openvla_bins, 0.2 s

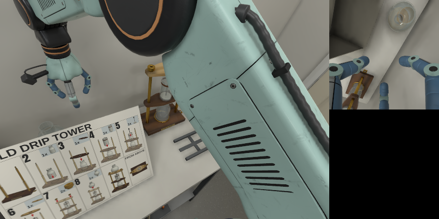R -294 -44 529, -12 69 72, -45 -68 58, 62, tips 0 -39 147, 34 19 146, -34 19 146. Base. Camera 657, 13 -68 -72

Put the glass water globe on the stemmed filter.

94 152 131 133 100 99 111 128 128 128 128 128 128 128 128 128 128 128 128
